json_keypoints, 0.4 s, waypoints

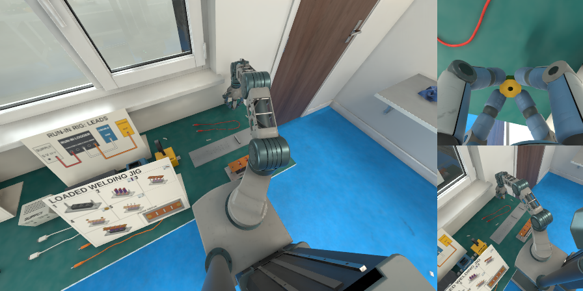R 677 -258 68, 1 0 -100, 92 -39 1, 23, tips 0 -21 157, 21 0 158, 0 21 157, -21 0 158. Base. Head -23 57. Camera 4 136 767, 50 -21 -84, -39 -92 0
{"arm": {"points": [675.8, -257.9, 187.6, 657.2, -249.4, 67.5, 696.8, -266.4, 67.8], "thumb": [0.0, -20.7, 156.8], "index": [20.9, 0.0, 157.8], "middle": [0.0, 21.4, 157.4], "ring": [-20.8, 0.0, 158.0]}, "base": [0.0, 0.0, 0.000], "head": [-0.399, 1.000]}

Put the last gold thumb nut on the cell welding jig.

{"arm": {"points": [604.5, -212.5, 200.0, 591.0, -217.0, 80.1, 617.5, -206.7, 80.0], "thumb": [0.0, -14.2, 153.2], "index": [6.7, 0.0, 151.1], "middle": [0.0, 7.7, 150.9], "ring": [-5.4, 0.0, 151.2]}, "base": [0.2, 0.0, 0.001], "head": [-0.398, 0.999]}
